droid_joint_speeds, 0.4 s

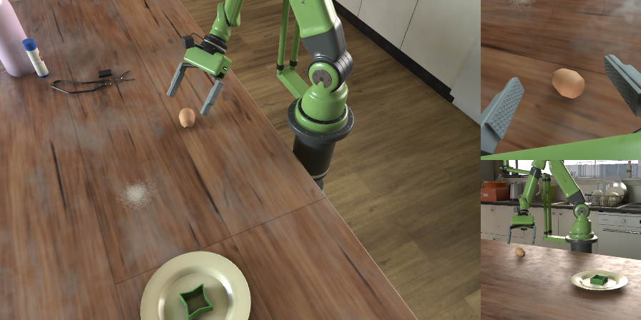R joints 60 25 134 58 58 11, 295 -167 964, 65 34 -68, 47 -88 0, 104. Camera 489 561 1598, -28 -59 -76, -91 42 0

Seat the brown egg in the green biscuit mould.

[0.02, 0.04, -0.02, -0.03, 0.01, -0.01, 0.00]
